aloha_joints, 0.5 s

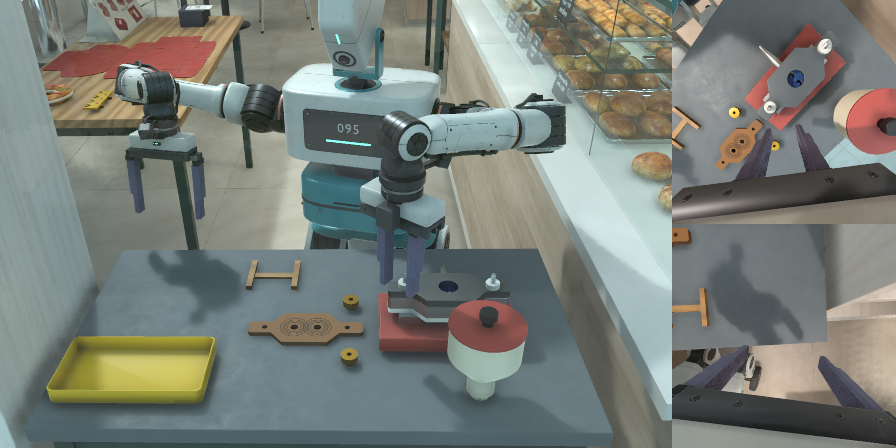R joints 146 80 -121 127 -74 98 -138, 343 -340 94, 14 1 -99, 8 -100 0, 128. L joints 117 31 -100 73 -69 101 18, 528 201 143, 0 0 -100, 40 92 0, 42. Torso joints 194. Base. Camera 1384 386 788, -81 -27 -52, -31 95 -3
[2.041, 0.540, -1.750, 1.271, -1.201, 1.756, 0.316, 0.33, 2.543, 1.396, -2.108, 2.221, -1.284, 1.712, -2.409, 1.00, 0.194, 0.000, 0.000, 0.000]

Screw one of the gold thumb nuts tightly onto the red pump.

[1.978, 0.400, -1.789, 1.133, -1.212, 1.678, 0.665, 0.33, 2.544, 1.396, -2.108, 2.220, -1.283, 1.712, -2.410, 1.00, 0.194, 0.000, 0.000, 0.000]
